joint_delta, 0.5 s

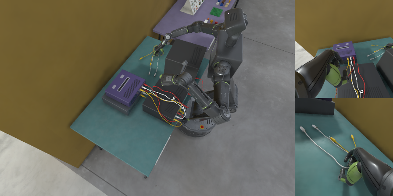R joints 54 44 -76 61 103 -37 -18, 560 -251 8, -16 27 -95, 92 40 -5, 11, tips 18 28 107, 18 66 108, 6 43 74, -10 41 66, -22 39 60. L joints 77 95 -49 119 107 -70 35, 381 337 418, -1 -42 -91, -100 1 0, 11, tips 18 -29 106, 17 -65 108, 6 -43 74, -10 -40 66, -21 -39 60. Torso joints 453. Base. Camera 318 1064 1391, 14 -49 -86, -96 -27 0

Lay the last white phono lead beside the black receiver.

R484483510471510505472500t500500500i500500500m500500499r500500500l500500500 L500499500500500500500501t500500500i500500500m500500500r500500499l500500500 B500500500
